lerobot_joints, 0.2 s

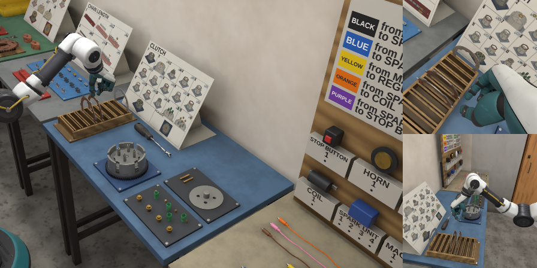R joints 40 18 86 31 -101 2, 564 -301 1040, -21 19 -96, 97 12 -19, 2, tips 15 34 124, 16 60 126, 7 43 74, -10 40 66, -22 39 59. Torso joints 432. Base. Camera -190 -1542 1852, 61 56 -57, 71 -70 7
{"j1.pos": 39.9, "j2.pos": 18.3, "j3.pos": 86.2, "j4.pos": 30.9, "j5.pos": -100.7, "j6.pos": 1.9, "grip.pos": 3, "thumb_x.pos": 15.4, "thumb_y.pos": 33.9, "thumb_z.pos": 124.5, "index_x.pos": 15.8, "index_y.pos": 59.7, "index_z.pos": 125.8, "middle_x.pos": 6.7, "middle_y.pos": 43.0, "middle_z.pos": 73.9, "ring_x.pos": -10.1, "ring_y.pos": 39.8, "ring_z.pos": 66.3, "little_x.pos": -21.8, "little_y.pos": 39.3, "little_z.pos": 59.1, "t1.pos": 431.7, "forward.pos": 0.0, "left.pos": 0.0, "turn_left.pos": 0.0}

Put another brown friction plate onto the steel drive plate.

{"j1.pos": 31.4, "j2.pos": 24.4, "j3.pos": 94.3, "j4.pos": 45.0, "j5.pos": -88.9, "j6.pos": 17.0, "grip.pos": 3, "thumb_x.pos": 15.5, "thumb_y.pos": 34.4, "thumb_z.pos": 124.5, "index_x.pos": 15.8, "index_y.pos": 59.6, "index_z.pos": 125.8, "middle_x.pos": 6.7, "middle_y.pos": 43.0, "middle_z.pos": 73.6, "ring_x.pos": -10.2, "ring_y.pos": 40.2, "ring_z.pos": 65.8, "little_x.pos": -21.6, "little_y.pos": 39.2, "little_z.pos": 59.1, "t1.pos": 431.6, "forward.pos": 0.0, "left.pos": 0.0, "turn_left.pos": 0.0}
